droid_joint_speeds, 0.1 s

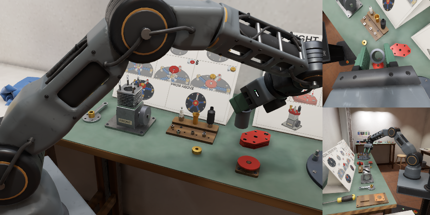R joints 26 40 71 40 91 58, 562 -115 160, 2 70 -71, 100 -3 0, 38. Torso joints 462. Base. Camera -5 -469 488, 57 66 -48, 76 -65 2

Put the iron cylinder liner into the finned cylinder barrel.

[-0.38, -0.51, 0.60, 0.00, -0.07, -0.08, 0.64, 0.000, 0.000, 0.000, 0.00]
